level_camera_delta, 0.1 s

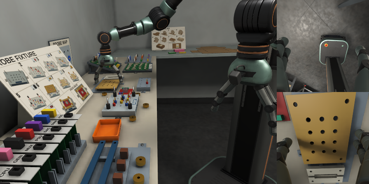R -186 304 1040, 0 100 0, -100 0 8, 124, tips 0 -71 145, 12 70 146, -12 70 147. L 248 234 425, 0 100 0, -61 0 79, 126, tips 0 75 145, 12 -74 147, -12 -74 147. Base. Camera 348, -2 35 94, 100 5 0

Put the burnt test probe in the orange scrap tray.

R503475492500489500479t500512500i500488500m500489500 L500500500500500500500 B500500500
